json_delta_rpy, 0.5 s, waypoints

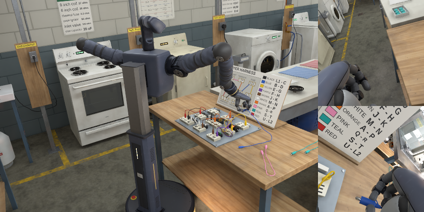R 240 -548 148, -15 -20 -97, 75 -66 2, 0, tips 17 35 106, 19 56 108, 6 45 63, -10 43 56, -22 42 51. L 320 433 271, -6 -34 -94, -99 17 0, 14, tips 17 -27 106, 17 -67 108, 6 -44 74, -10 -40 66, -22 -39 60. Base. Camera -1266 -1106 865, 72 58 -38, 60 -80 -8

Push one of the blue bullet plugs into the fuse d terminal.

{"right": {"position": {"x": 58.6, "y": 26.9, "z": -4.8}, "rotation": {"roll": -22.9, "pitch": 17.6, "yaw": -0.4}, "thumb": {"thumb_x": 3.3, "thumb_y": 20.4, "thumb_z": -13.5}, "index": {"index_x": 4.3, "index_y": -19.9, "index_z": -14.8}, "middle": {"middle_x": 0.0, "middle_y": 0.1, "middle_z": 0.0}, "ring": {"ring_x": -0.2, "ring_y": 0.3, "ring_z": -0.2}, "little": {"little_x": 0.5, "little_y": -0.4, "little_z": 0.4}}, "left": {"position": {"x": -0.1, "y": -0.8, "z": 0.5}, "grip": 0.15, "thumb": {"thumb_x": -0.4, "thumb_y": -0.5, "thumb_z": 0.2}, "index": {"index_x": -0.3, "index_y": 0.1, "index_z": 0.0}, "middle": {"middle_x": 0.0, "middle_y": -0.1, "middle_z": 0.2}, "ring": {"ring_x": -0.1, "ring_y": -0.1, "ring_z": -0.4}, "little": {"little_x": 1.0, "little_y": -0.3, "little_z": 0.3}}, "base": {"forward": 0.1, "left": 0.0, "turn_left": 0.0}}
